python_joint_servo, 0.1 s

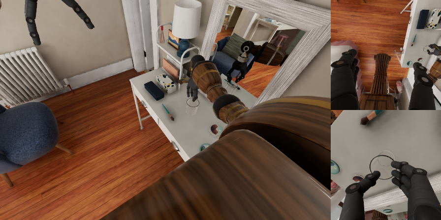R joints 40 31 44 23 -95 6, 583 -548 127, -10 3 -99, 88 -46 -10, 25, tips 0 -22 145, 23 21 146, 0 21 146, -23 21 147. L joints 111 -23 3 9 -112 115, 666 -43 620, 0 0 -100, 0 -100 0, 126, tips 0 76 145, 23 -74 147, 0 -74 147, -23 -74 147. Torso joints 846. Camera 115 -42 818, 53 -34 -78, -54 -84 0
right.servo_j([0.697, 0.535, 0.775, 0.397, -1.649, 0.102])
right.gripper.move(0.025)
right.move_thumb(0.000, -0.022, 0.145)
right.move_index(0.023, 0.021, 0.146)
right.move_middle(0.000, 0.021, 0.146)
right.move_ring(-0.023, 0.021, 0.147)
left.servo_j([1.931, -0.410, 0.047, 0.154, -1.948, 2.014])
left.gripper.move(0.126)
left.move_thumb(0.000, 0.076, 0.145)
left.move_index(0.023, -0.074, 0.147)
left.move_middle(0.000, -0.074, 0.147)
left.move_ring(-0.023, -0.074, 0.147)
torso.move(0.846)

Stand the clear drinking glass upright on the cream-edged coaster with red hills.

right.servo_j([0.712, 0.513, 0.770, 0.328, -1.641, 0.003])
right.gripper.move(0.026)
right.move_ring(-0.023, 0.021, 0.146)
